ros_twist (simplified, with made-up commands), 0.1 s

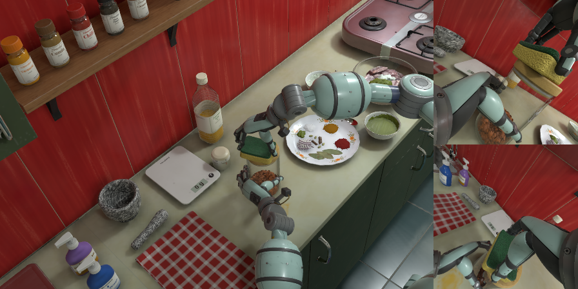R 667 -56 206, 0 0 -100, 93 37 0, 89, tips 15 -5 125, 21 99 126, 4 101 125, -13 97 122. L 666 -70 79, 40 -85 -35, -92 -39 -8, 96, tips 15 11 124, 21 -103 125, 4 -99 125, -12 -96 121. Camera 58 565 1135, 55 -43 -72, -70 -70 -12

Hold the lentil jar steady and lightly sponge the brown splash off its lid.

right_twist: {linear: {x: -0.037, y: -0.054, z: 0.000}, angular: {x: 0.00, y: 0.00, z: 0.00}}
right_gripper: {position: 0.085}
right_thumb: {thumb_x: 0.000, thumb_y: 0.000, thumb_z: 0.000}
right_index: {index_x: 0.000, index_y: 0.000, index_z: 0.000}
right_middle: {middle_x: 0.000, middle_y: 0.000, middle_z: 0.000}
right_ring: {ring_x: 0.000, ring_y: 0.000, ring_z: 0.000}
left_twist: {linear: {x: 0.000, y: 0.000, z: 0.000}, angular: {x: 0.00, y: 0.00, z: 0.00}}
left_gripper: {position: 0.082}
left_thumb: {thumb_x: 0.000, thumb_y: 0.000, thumb_z: 0.000}
left_index: {index_x: 0.000, index_y: 0.000, index_z: 0.000}
left_middle: {middle_x: 0.000, middle_y: 0.000, middle_z: 0.000}
left_ring: {ring_x: 0.000, ring_y: 0.000, ring_z: 0.000}
